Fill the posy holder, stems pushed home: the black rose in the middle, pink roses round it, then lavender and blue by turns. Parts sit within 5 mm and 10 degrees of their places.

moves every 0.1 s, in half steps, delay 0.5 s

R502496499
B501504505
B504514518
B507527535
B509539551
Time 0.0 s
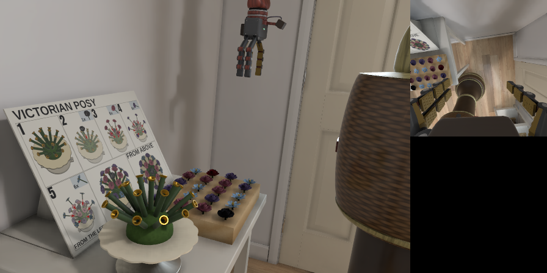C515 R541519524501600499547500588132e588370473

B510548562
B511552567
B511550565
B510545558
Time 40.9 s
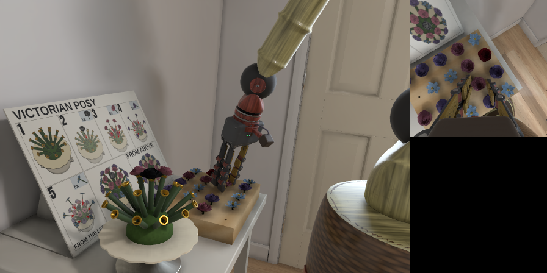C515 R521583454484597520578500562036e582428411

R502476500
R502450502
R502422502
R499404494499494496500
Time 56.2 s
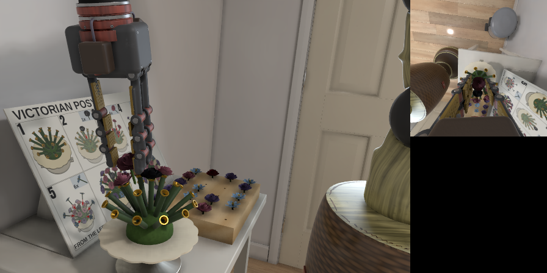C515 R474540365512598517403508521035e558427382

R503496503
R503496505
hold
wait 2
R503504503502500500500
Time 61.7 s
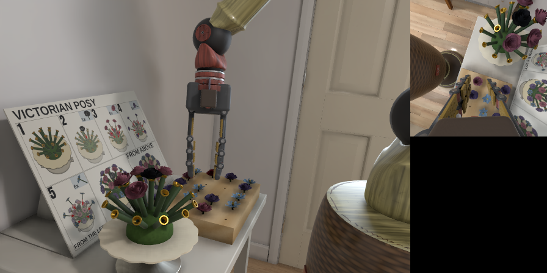C515 R505567417501597476400501503041e573425409

R502498500
hold
hold
hold
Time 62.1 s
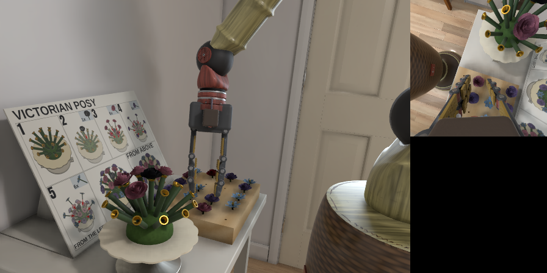C515 R506573418499597474400500503041e571427410

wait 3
R500498500
hold
R502498500
hold
hold
R502510502
R505524503498500502500
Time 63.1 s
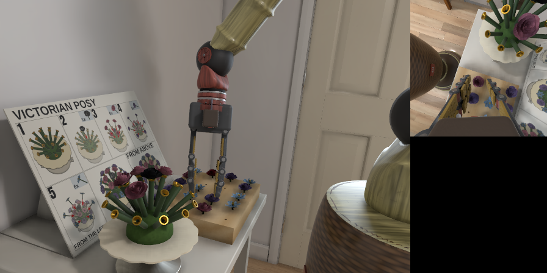C515 R506573418499597474400500503041e571427410

R505538503
R502540502
R502530500
R502516500
hold
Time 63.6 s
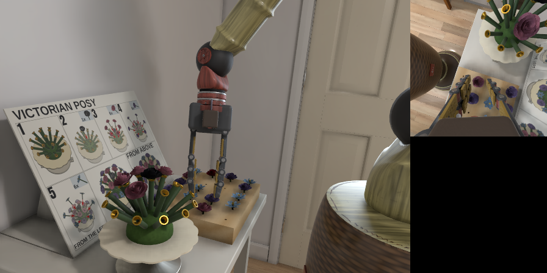C515 R506575418499597474400500503041e569428411

hold
R502496502500500500492
hold
R500498500
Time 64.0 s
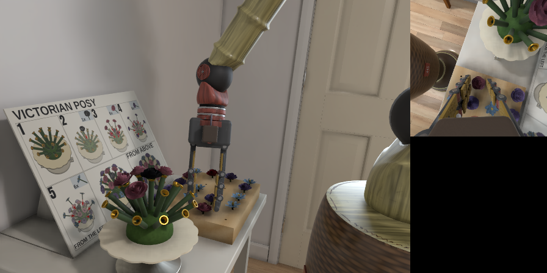C515 R506582418499596474400500503041e565431413

hold
hold
hold
R502496500
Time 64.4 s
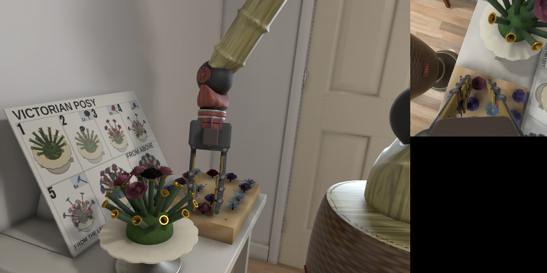C515 R506583418499596474400499503041e565431413

R502484502500500500497
R502468502
R502442500
R503416497502498502500
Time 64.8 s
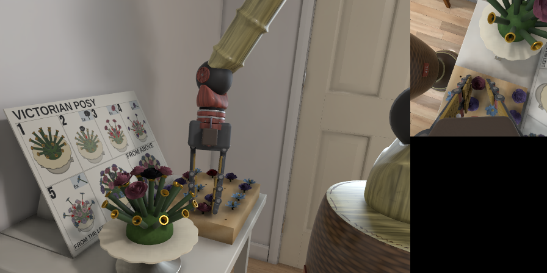C515 R506583418499596474400500503035e565431413

R502400489507488505500
R501400477512476508500
R496408462516470509500
R493418450518468506500
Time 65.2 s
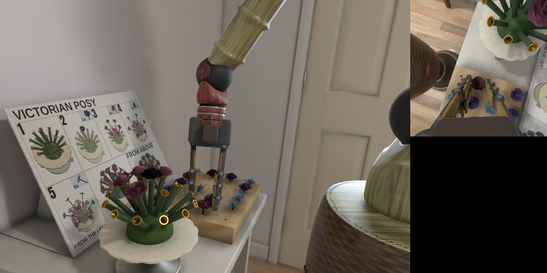C515 R506579418499596474400500503035e569428411

R489430443518468506500
R487440439516466507500
R486448436515466505500
R485454432515468505500
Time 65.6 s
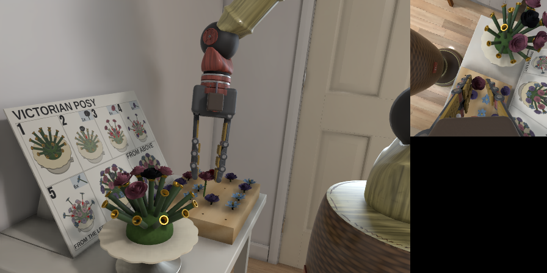C515 R506559415497598480400495491035e585420403

R484458430517468504500
R484464426517468502500
R481472422516468500500
R477480417516468500500
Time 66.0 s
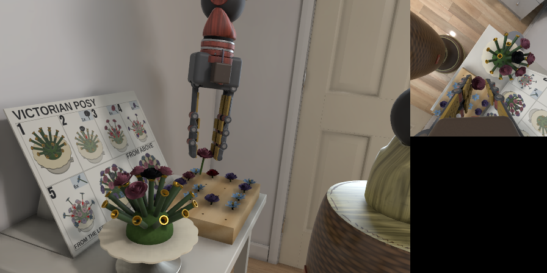C515 R503545402495600493406493467035e594417398

R480496420515470501500
R482510426512474499500
R489518449510480498500
R494518473506488499500
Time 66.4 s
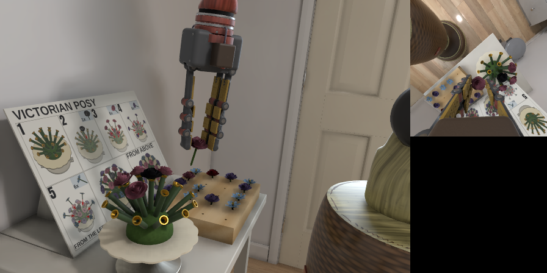C515 R499537387493600506417498445035e594417395

R500512492
R504502499498498502500
hold
R502496502
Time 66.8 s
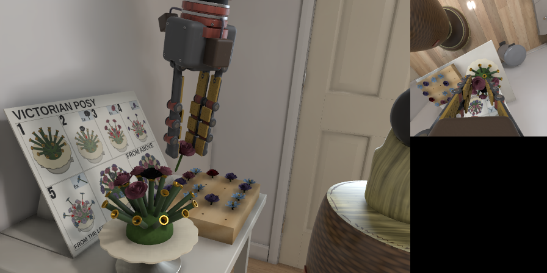C515 R494537370492598517430506429035e586418389

R500498502
hold
hold
hold
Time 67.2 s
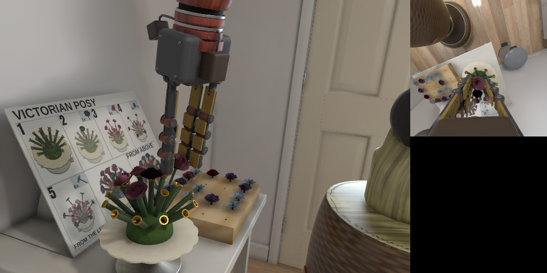C515 R494540368491598518433508426035e585419388

hold
hold
hold
R503496503
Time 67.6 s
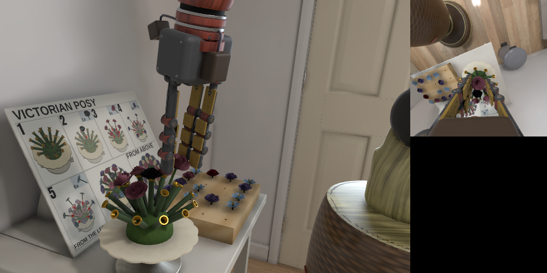C515 R493540368491598518433507426035e584419388

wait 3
R499504504
R495512507502500500500
R494516510503498497500
R493516508503494497500
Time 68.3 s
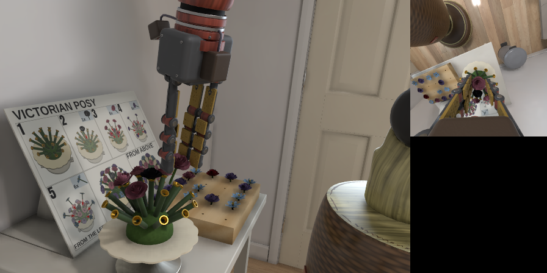C515 R493540368491598518433507426035e585419389

R496516509503492497500
R498514509503490497500
R498516509503488497500
R496520511503488495500
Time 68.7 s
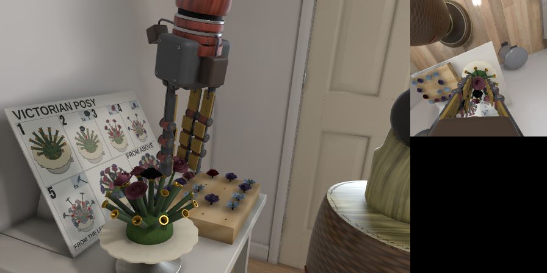C515 R492542369492598519433509426035e582419388

R495526513503488495500
R493526514503490495500
R494520511503494497500
R498514509
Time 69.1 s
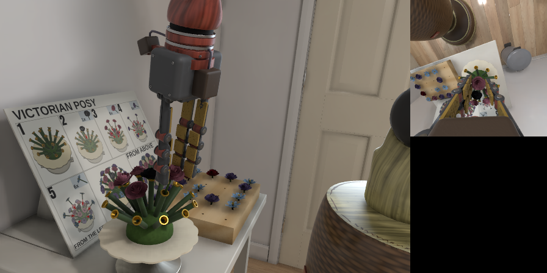C515 R491546370493598521439512422035e579421387

R499508506
R501506506
R501502506
hold
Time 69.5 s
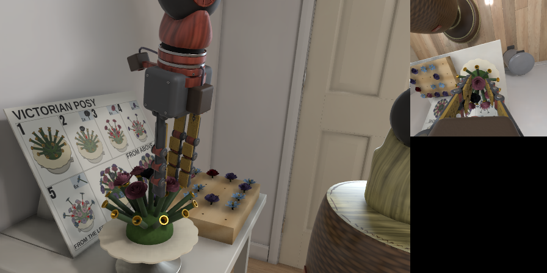C515 R489552373495597522445516418035e574423385

hold
R502496502
hold
hold
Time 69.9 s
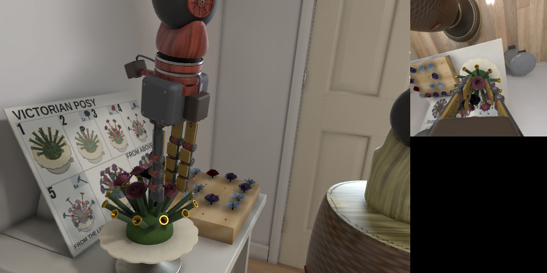C515 R489554373495597523445516418035e572423385

hold
hold
hold
hold
hold
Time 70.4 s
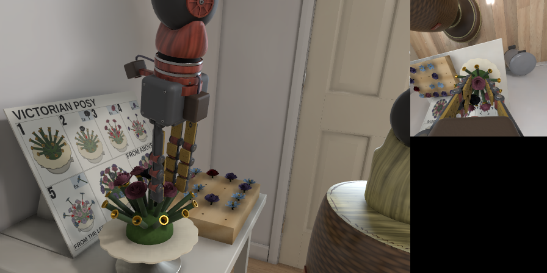C515 R489554373495597523445516418035e572423385

R502496502500500500506
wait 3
R502494502
R504484499
R504466501498500502500
R506442517495506503500
R507428539492514502500
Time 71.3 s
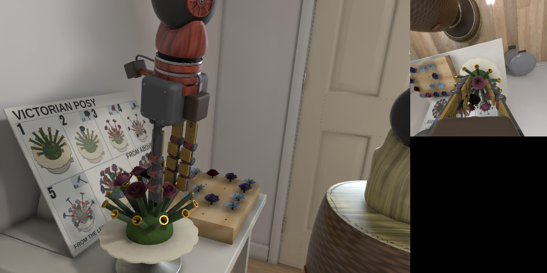C515 R489554373495597523445516418041e572423385

R507436570488522503500
R506456593486524503500
R507474607486526501500
R508484609488528501500
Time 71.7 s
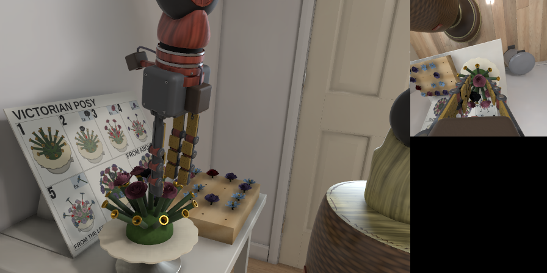C515 R489547374494598521444514418041e577421387

R508494609488530501500
R510500608486530501500
R508508609485530499500
R508514609487530499500
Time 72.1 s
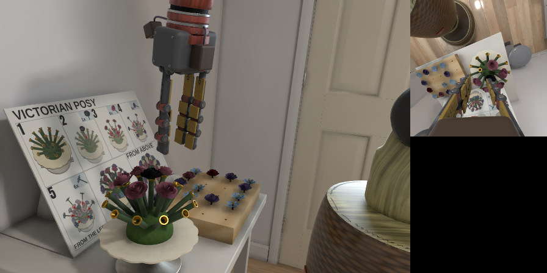C515 R491537392495599512431505428041e586418394

R508522609487532499500
R507526607487532497500
R509534605487530497500
R506542601487530497500
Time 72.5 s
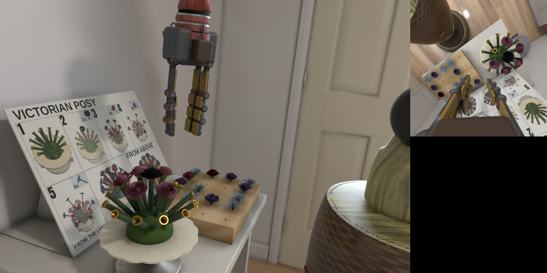C515 R492538414496600501417498445041e586418400

R509550594487530495500
R508558590488528492500
R506570583490528494500
R505576571490526494500
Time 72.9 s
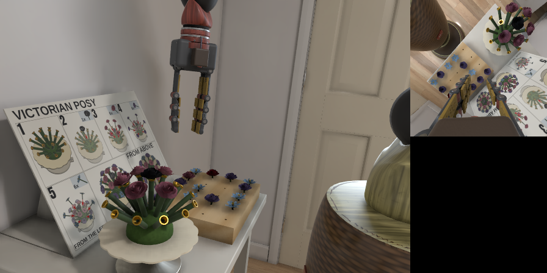C515 R494544437497600491406494466041e579420408

R506578554490522494500
R504572536493518495500
R502552520497512497500
R501528506500508498500
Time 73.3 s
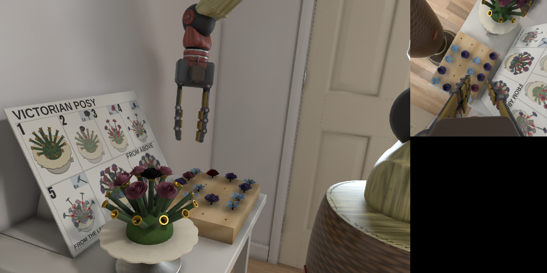C515 R495556456499598480401496487041e567427422

R502510500
R502504498
hold
hold
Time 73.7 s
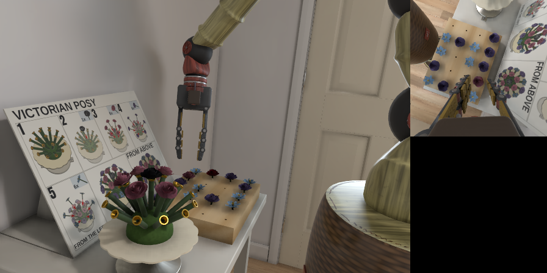C515 R496571466500597474400500501041e559435434

R502496500
hold
hold
hold
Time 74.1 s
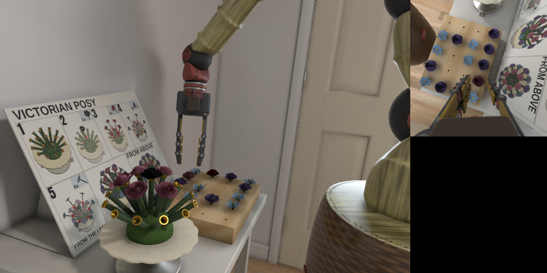C515 R496573466499597474400500503041e558436434

hold
R501498496
R501498494
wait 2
R502498498
R503512495
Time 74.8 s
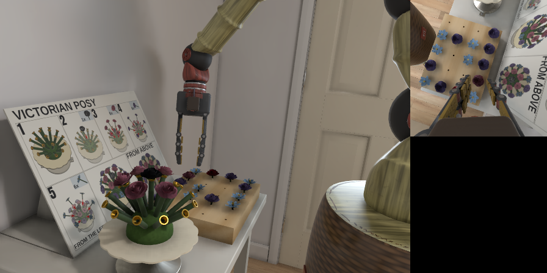C515 R496573466499597474400500502041e558436434

R505526495
R505536495
R502534498
R502524498
R502512498500500502500
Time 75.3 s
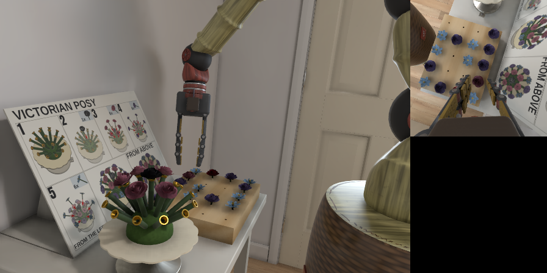C515 R495574465499597474400500503041e558437434

hold
hold
hold
R502496500500500500491
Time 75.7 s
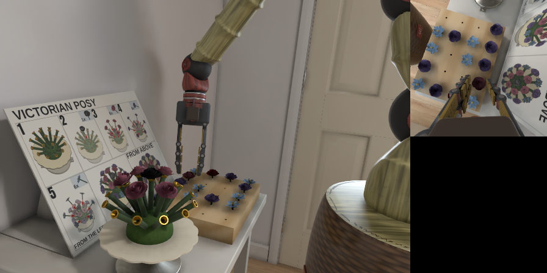C515 R496582465500597474400500502041e555440437

hold
hold
R502498498
hold
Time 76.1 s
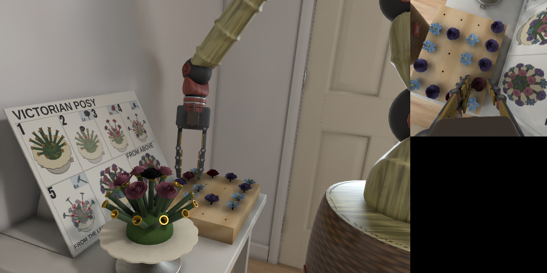C515 R496583465499597474400499502041e555440437

hold
R502496498500500500496
R502484498
R502466498
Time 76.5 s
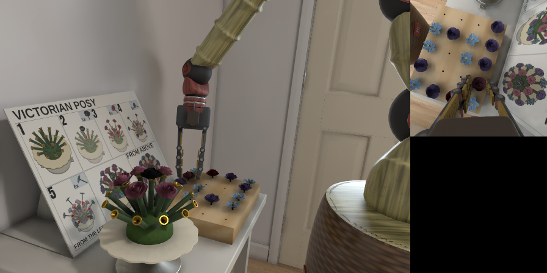C515 R496583465499597474400500502036e555440437

R502436498
R503412495
R503400479501490506500
R507404459500480510500
R509416437501474512500
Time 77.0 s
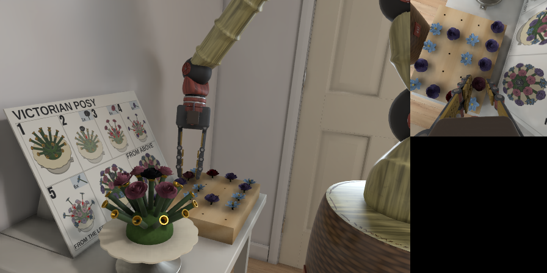C515 R496581465499597474400500502035e556439436

R507428421501472514500
R508440408501470514500
R509446404502470516500
R509454402502468516500
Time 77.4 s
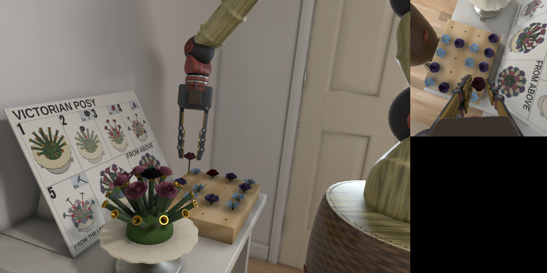C515 R496563462497597475400496498035e566429427

R509458400502468518500
R508462398502468518500
R508466398502466518500
R508472396503466516500
